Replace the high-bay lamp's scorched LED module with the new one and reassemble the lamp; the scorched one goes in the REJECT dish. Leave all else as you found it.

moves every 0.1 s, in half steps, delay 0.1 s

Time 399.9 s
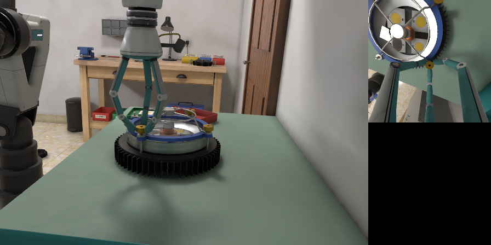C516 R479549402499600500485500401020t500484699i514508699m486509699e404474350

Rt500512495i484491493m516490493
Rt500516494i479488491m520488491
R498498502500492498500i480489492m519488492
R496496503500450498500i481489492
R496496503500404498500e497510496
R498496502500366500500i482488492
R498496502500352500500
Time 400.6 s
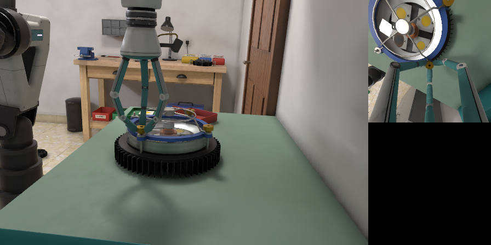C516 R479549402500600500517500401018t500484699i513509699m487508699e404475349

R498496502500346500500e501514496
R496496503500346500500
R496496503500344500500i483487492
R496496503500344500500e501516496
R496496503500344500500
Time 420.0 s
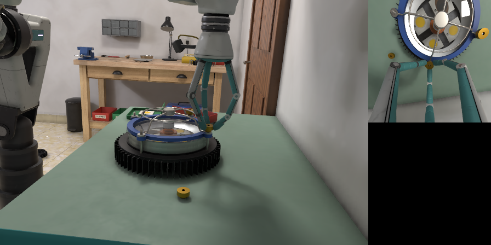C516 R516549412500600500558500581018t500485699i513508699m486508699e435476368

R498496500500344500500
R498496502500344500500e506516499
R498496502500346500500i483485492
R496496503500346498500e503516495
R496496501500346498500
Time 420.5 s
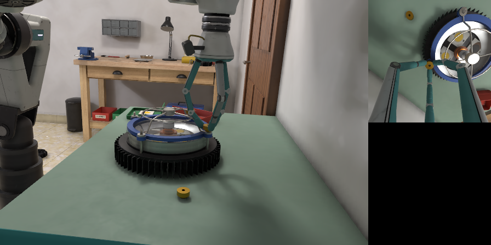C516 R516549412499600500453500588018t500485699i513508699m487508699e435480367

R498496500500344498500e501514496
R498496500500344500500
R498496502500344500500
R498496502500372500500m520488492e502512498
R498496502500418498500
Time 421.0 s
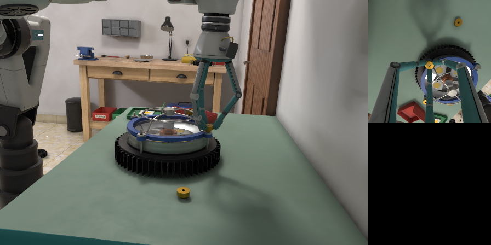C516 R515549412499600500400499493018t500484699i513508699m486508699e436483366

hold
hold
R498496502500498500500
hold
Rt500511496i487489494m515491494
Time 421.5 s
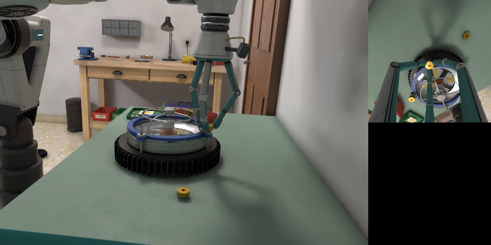C516 R515549412500600500401500483018t500484699i513508699m486508699e436483366

Rt500504499i495496499m505497499
Rt500499500i501500500m499500500
Rt500499500i501501500m499501500
Rt500498500i501501500m499501500
Rt500498500i502501500m499501500
hold
Rt500500499
R498498502500504500500t500499500i502500500m499501500
R498492502500520500500
R498486502500542500500m499501500
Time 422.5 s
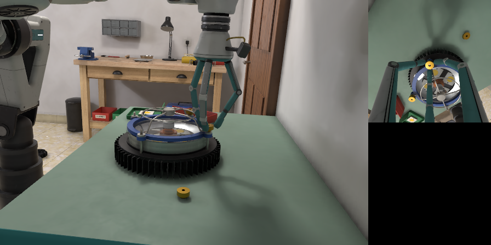C516 R516549412500600500401500484027t500480699i517510700m483510700e436482366

R496482503500580500500
R496482503500614500500e498486502
R496486503500638500500t500499501e499482504
R498490502500646500500e499482504
R498496502500650502500e501486506
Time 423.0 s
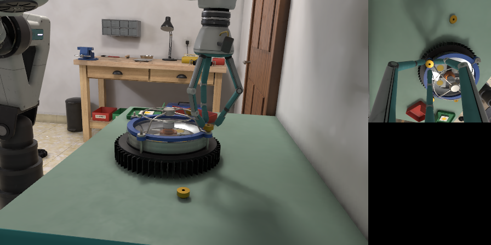C516 R515547412500600500419500559029t500479700i518510700m482511700e435479366

R498496502500650502500
R498496502500650500500e496486503
R496496503498650500500
R496496503498650500500e499482506
R496498503500650502500
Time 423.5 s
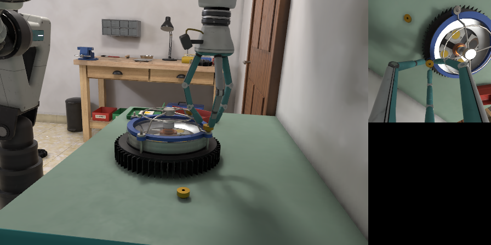C516 R515546412500600500514500599029t500479700i518510700m482511700e435476367

R500498502500650500500e497480507
R498498500500650500500
R498496502500650500500
R496496503500650500500e499484506
R498498502500650500500
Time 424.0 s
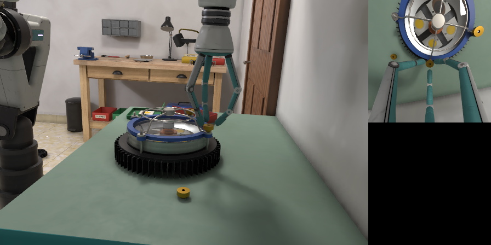C516 R515546412500600500589500545029t500479700i518510700m482511700e434472369

R498496502500650500500e497478509
R496498503500650500500
R498496502500650500500e498476511
R496498503500650500500
R498498502500650500500e498476513
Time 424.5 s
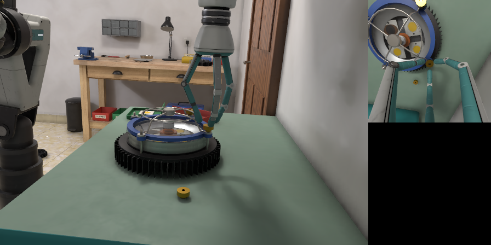C516 R515546412500600500582500442029t500479700i518510700m482511700e433467371

R498502502500648500500
R498506502500648500500e501478514
R498512502500650500500
R496514501500642500500t500504500i497498500m503498500e501478514
R496512503500602500500t500506500i495497500m505497500
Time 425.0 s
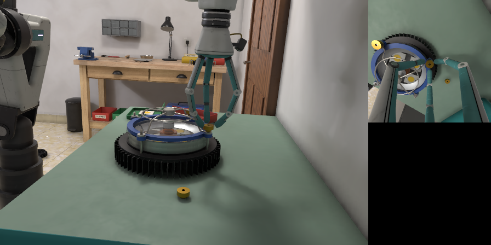C516 R516548412500600500489500401029t500479700i518510700m482511700e433462373

R498504502500556500500t500506500i495497500
Rt500503499i496498499m503498499
Rt500508497i488494496m509493496
Rt500513495i481491492m516489493
R496498503500492500500t500514495i480491492m517489493
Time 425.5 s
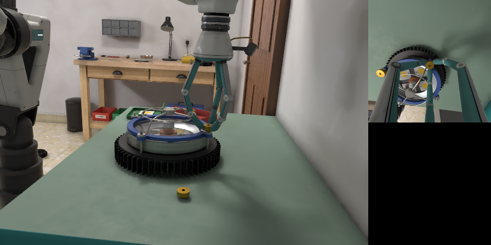C516 R516549412500600500455500411020t500484699i515507700m487509699e432460374

R496498503500450500500t500510496i484493494m513491495
R496498503500402500500
R496498501500366500500t500511496i483492493m515490493e505532485
R496496503500350498500t500513495i481490492m518490492
R496496503500346498500t500515495i480489492m521490492e506530487
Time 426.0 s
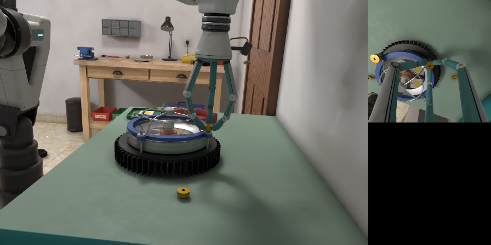C516 R516549412500600500518500402018t500485698i513508699m486507699e433465372

R496496501500344498500
R496496501500344500500t500512496i483491493m518491493e506530489
R498496500500344500500t500509498i486493495m514492495
R498496500500344500500t500511497i484492494m516491494e505522493
R498496500500346500500t500513496i482490493m519490493
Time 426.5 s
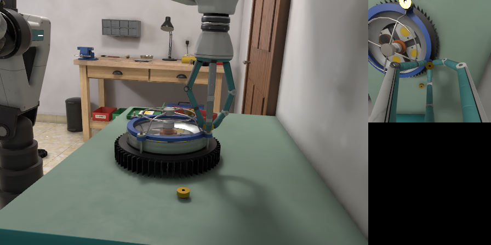C516 R516549412500600500593500463019t500485699i513508699m486508699e434470369

R498496500500346498500t500511497i484491494m517492494
R498496500500346498500t500513496i482490493m519491493e507526493
R498496500500344500500t500511497i484492494m517492494
R498496502500344500500t500510497i485492494m516492494e503520495
R498498502500344500500t500512496i483491493m518491493
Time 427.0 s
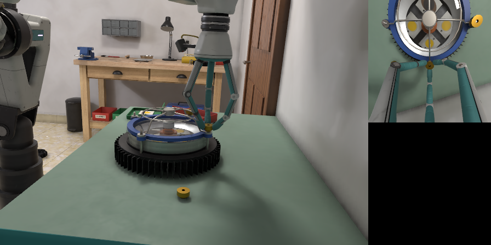C516 R515549412500600500575500567019t500485699i514508699m486508699e434475368

R498496502500346498500t500510497i485492494m516492494e501518494
R498496502500346498500
R498496502500346498500t500509497i486493495m515493495e506518497
R498498502500344500500t500510497i485492494m516492494
R498496502500344500500t500509497i486493495m516493494e508518499
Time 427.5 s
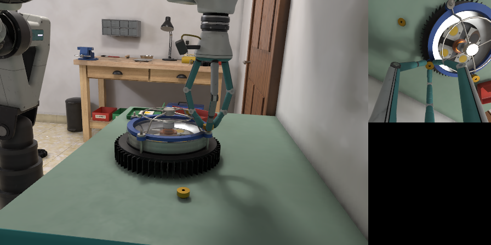C516 R515549412500600500463500593019t500485699i513508699m486508699e435479367

R498496502500344500500
R498496502500344498500t500510497i485492494m517493494e503512495
R497498505500346498500
R497496505500354498500t500509497i486492495m516493494
R496496503500394500500
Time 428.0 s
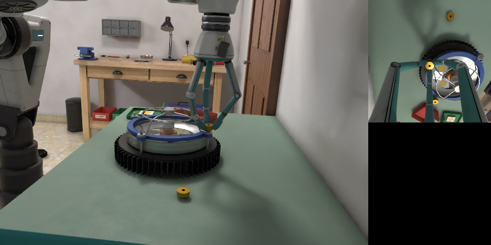C516 R516549412500600500402500519019t500485699i514508699m486508699e435482366

Rt500510497i485492494m517493494
Rt500512496i483491493m518492493
Rt500514495i481490492m521491492
Rt500515495i480490492m522490491
hold
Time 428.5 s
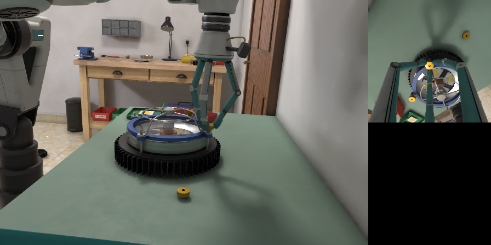C516 R516549412499600500401500484020t500484699i514507699m486508699e436483366

Rt500507498i490495496m511495496
Rt500499500i500499500m500500501
Ri501500500m499500500
Rt500499500i501501500m499501500
Rt500499500i501501500m499501500
Rt500498500i501501500m498502500
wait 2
R498494502500510500500i501501500
R498490502500528500500t500499500e500492502
R498484502500560500500i501501500e498486502
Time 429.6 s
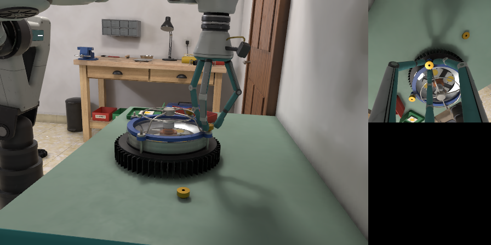C516 R515549412499600500401499486027t500480699i517509699m482510699e436483366

R498482502500598500500i501501500e501482504
R496484503498628500500e497482505
R496488503498642500500e501484506
R498492502498648500500e497482505
R498496502500650500500e499484504
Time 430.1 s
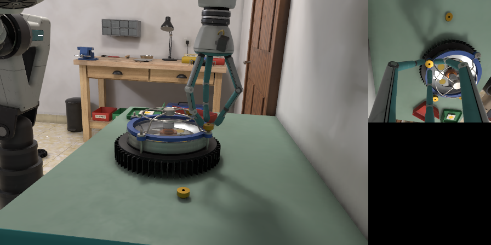C516 R515546412500600500419500559028t500479699i518510699m482510699e435478367

R498494502500650500500
R497498505500650500500
R498498502500650500500e499486504
R498498502500650500500
R498496502500650500500
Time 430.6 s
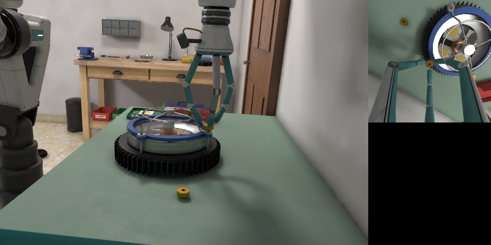C516 R516546412500600500514500599028t500479699i518510699m482510699e434475368

R496498503500650500500e499484506
R498498502500650500500
R498496502500650500500e497478509
R498496502500650500500
R498496502500650500500e496476509
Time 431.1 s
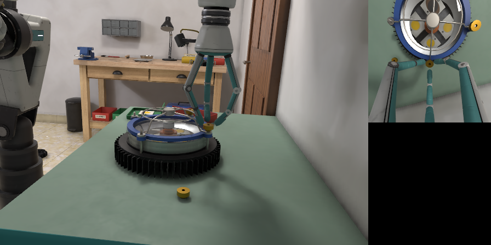C516 R516546412500600500597500525028t500479699i518510699m482510699e434471369

R496498503500650500500
R498496502500650500500
R496496503500650500500e498478511
R498498502500650500500
R498500502500650500500e496474513
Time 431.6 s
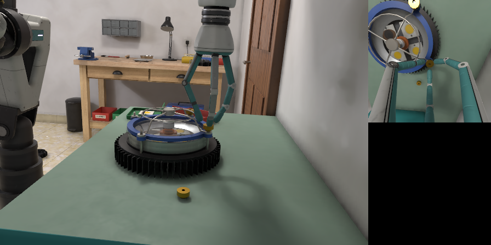C516 R516546412500600500575500434028t500479699i518510699m482510699e433466371

R496504503500648500500
R498510500500648500500e499476514
R498514502500650500500e501480514
R498512502500624500500t500504500i496498500m504497500e503480516
R498508502500578500500e501492508
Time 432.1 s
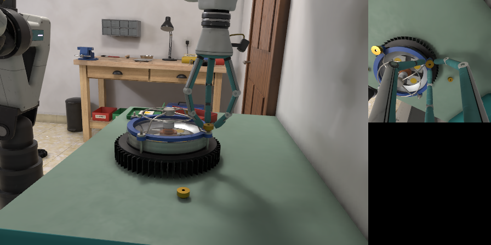C516 R516548412500600500478500402028t500480699i518510699m483510699e432460374

R496502501500536500500t500504500i496498500m504497500
Rt500501500m502499500
R498498502t500507498i491495497m509495497
R498498502t500513495i483491493m516491493
Rt500517494i479489491m520488491
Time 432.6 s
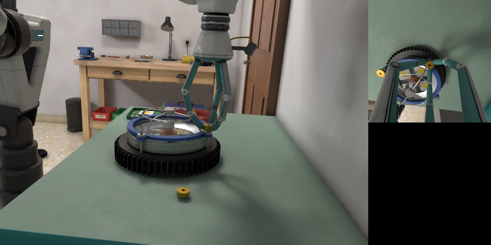C516 R516549412500600500455500411019t500484699i514507699m487508699e432460375

hold
R498496502500472500500t500515495
R498496502500426500500
R498496500500382498500e505530483
R498496500500356498500
R496496503500348498500t500509497i489490495m516496494e503530483
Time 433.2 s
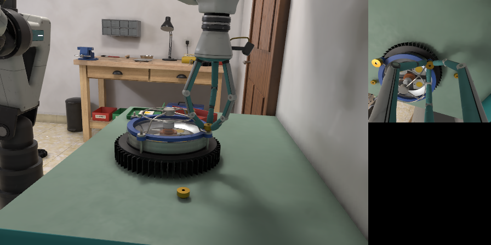C516 R516549412500600500497500400018t500485698i512509699m485505699e433463373

R496496503500346500500m516497494
R498496502500346500500i489489495e506530489
R498496502500344500500m516496495
R498496502500344500500e506528491
R498496502500344500500t500510497i486489495m516495495
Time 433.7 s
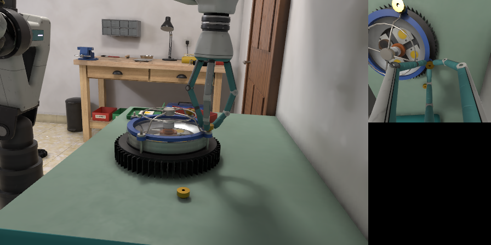C516 R515549412500600500593500463019t500484698i514508699m486507699e434469370

R498496502500346500500e504526491
R498496502500346500500t500509497i487490495m515496495
R496496503500346500500e505524493
R496496503500344500500e501518494
R496496503500344500500
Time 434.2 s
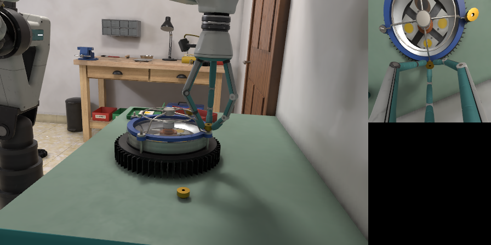C516 R516549412500600500582500557019t500484698i514508699m487507699e434474368

R496496503500344500500
R496496503500344500500t500511497i485488493m518494494e505522495
R496496503500346500500t500512496i483487492m520493492
R496496503500346500500t500514495i481486491m522492491e504516497
R496496503500346500500
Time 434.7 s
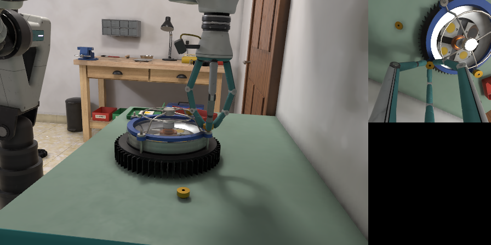C516 R516549412500600500484500599018t500485698i514508699m487507699e435478367

R496496503500344500500m522492492e501518496
R496496503500344498500
R496496503500344498500e501516496
R496496501500346500500
R496496501500372500500
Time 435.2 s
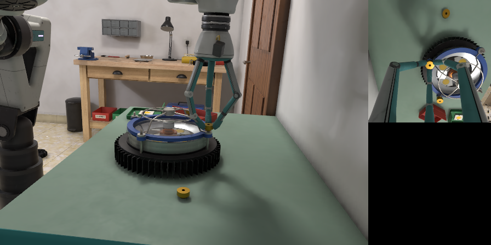C516 R516549412500600500404500529018t500485698i514508699m487507699e435481366

R496496501500418500500
hold
hold
hold
hold
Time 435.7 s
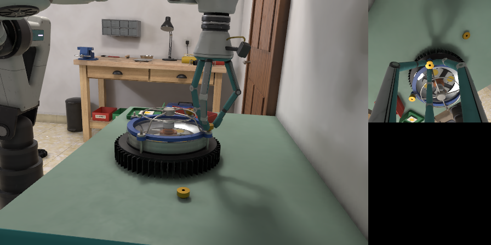C516 R515549412500600500402500483020t500483699i515508699m486507699e436483366

Rt500511497i485490494m516495494
Rt500504499i495497498m506498498
Rt500499500i501500500m499500500
Rt500499500i501501500m499501500
Rt500499500i502501500m499501500
hold
R498496502500504500500m500501500
R498492502500520500500t500500499
R498486502500544500500e500488502
R498482502500580500500e497484505
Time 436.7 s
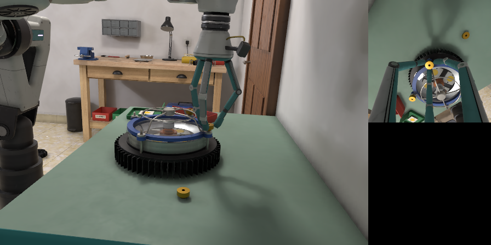C516 R515549412499600500401500489024t500481698i517509699m484508699e435482366

R498480502500614500500e497480505
R496486503500636500500t500500501i501501500m498501500e496484503
R498490502498646500500t500499501e499482506
R496494503498650500500m498502500e501486506
R499496504500650500500t500499501
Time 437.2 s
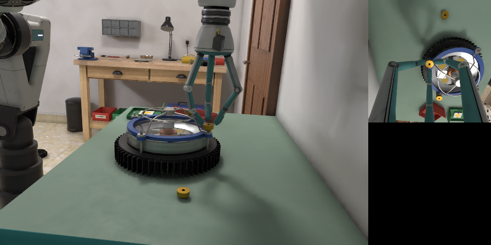C516 R515546412500600500426500567027t500481699i518510699m483509699e435477367

R499498504500650500500t500499501e501486506
R498496502500650500500
R496496503500650500500e497482505
R496498503500650500500
R498500500500650500500e497480507
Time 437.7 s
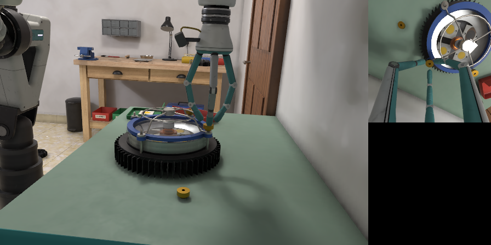C516 R515546412500600500524500597028t500480700i518510699m482510699e434474368

R498496502500650500500
R498496502500650500500
R498496502500650500500e499482508
R498498502500650500500
R498498502500650500500e497480509
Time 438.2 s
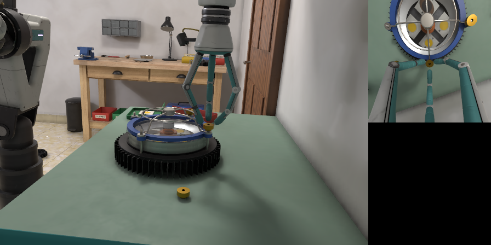C516 R515546412500600500597500525028t500480700i518510699m482510699e434470370

R496496503500650500500e496478509
R496498503500650500500
R498496502500650500500e496476511
R498498502500650500500
R498500502500650500500e499474514
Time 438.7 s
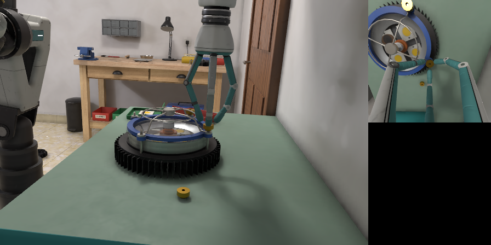C516 R515546412499600500568500426028t500480700i518510699m482510699e433464372

R498508502500650500500
R498512502500648500500e499476516
R498516502500642500500t500503500i498499500m502499500e501480516
R496510503500602500500t500506500i496498500m504498500
R496504501m504498500
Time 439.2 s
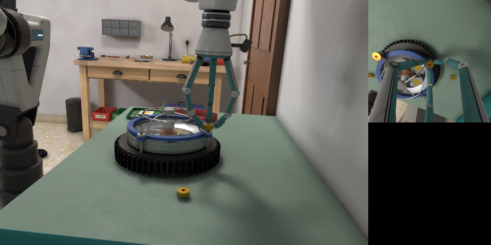C516 R516549412499600500470500405025t500482700i517509699m483510699e432459375

Rt500504500i496498500m504498500
Rt500505498i495498498m504497498
Rt500511496i487493495m511493496
Rt500517493i480489491m518488492
Rt500517494i480489492m519488492
R498498502498492500500
